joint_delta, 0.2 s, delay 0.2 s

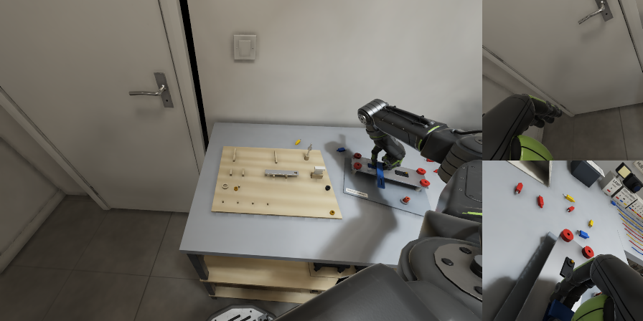R joints 66 73 -79 59 59 -99 123, 343 -684 59, -3 1 -100, -72 -69 2, 14, tips 16 32 124, 25 60 126, 5 61 125, -10 43 56, -22 42 51. L joints -2 120 34 125 105 -70 50, 376 275 375, 0 0 -100, -100 0 0, 96, tips 15 12 123, 21 -106 124, 4 -106 125, -13 -107 122, -28 -104 102. Torso joints 404. Base. Head -23 46. Camera 93 -29 575, 64 -27 -71, -39 -92 0

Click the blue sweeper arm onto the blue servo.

R506501502506495485496487t502524491i497485494m500487495r500500500l500500500 L500500500500500500499500 B500500500
